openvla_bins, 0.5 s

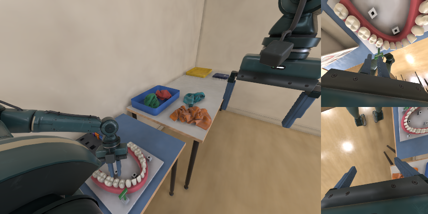R 219 11 276, 0 85 52, -82 -30 49, 110. L -188 276 493, 5 98 20, 99 -8 14, 17. Base. Camera 647, 0 -85 -52

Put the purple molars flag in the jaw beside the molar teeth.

128 128 128 128 128 128 255 111 116 147 129 65 92 40 128 128 128
